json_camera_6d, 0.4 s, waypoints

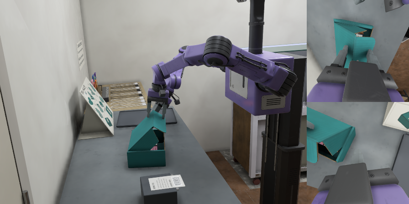R -7 71 1526, -52 85 -3, -54 -30 78, 0. L 12 62 1388, -10 95 29, 99 11 0, 60. Base. Camera 624, -6 -96 -28
{"right": {"position": [-0.007, 0.071, 1.526], "rotation": [-0.659, -0.426, -0.620, -0.541, -0.305, 0.784], "gripper": 0.000}, "left": {"position": [0.012, 0.062, 1.388], "rotation": [0.033, -0.285, 0.958, 0.994, 0.108, -0.002], "gripper": 0.060}, "base": [0.000, 0.000, 0.000]}

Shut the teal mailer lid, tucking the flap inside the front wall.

{"right": {"position": [-0.105, 0.098, 1.497], "rotation": [-0.696, -0.135, -0.706, -0.712, -0.002, 0.702], "gripper": 0.000}, "left": {"position": [0.010, 0.064, 1.388], "rotation": [0.033, -0.286, 0.958, 0.994, 0.108, -0.002], "gripper": 0.060}, "base": [0.000, 0.000, 0.000]}
